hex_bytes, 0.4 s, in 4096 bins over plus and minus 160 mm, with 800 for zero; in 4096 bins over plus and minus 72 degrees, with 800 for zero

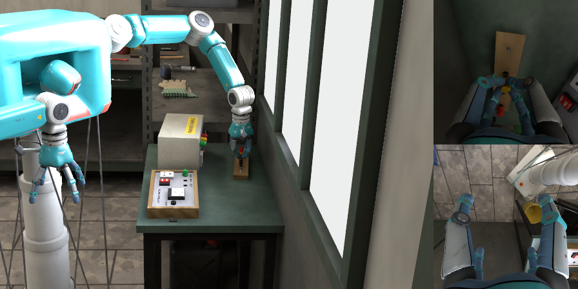R -377 637 1328, 0 100 0, 65 0 76, 126, tips 0 -73 123, 72 0 123, 0 72 123, -72 0 123. L 108 752 1891, 5 100 6, -66 7 -75, 11, tips 0 11 122, 11 0 122, 0 -14 123, -13 0 122. Base. Camera 815, 1 35 94, 100 -3 0

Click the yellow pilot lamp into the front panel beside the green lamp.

800800800800800800000800800800800800800800800800800800800780BE76568027F5770FFF800800800800800800800800800800800800800800800
